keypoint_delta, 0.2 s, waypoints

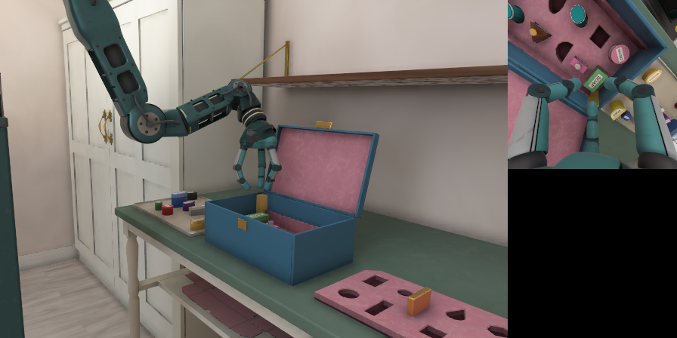R 16 207 986, 2 100 -10, -75 8 65, 42, tips 0 -29 152, 26 15 153, -26 15 152. Base. Camera 349, 0 17 99, 100 -2 0

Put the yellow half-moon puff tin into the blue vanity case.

R490493525506502514494499499t500500500i500500500m500500500 B500500500
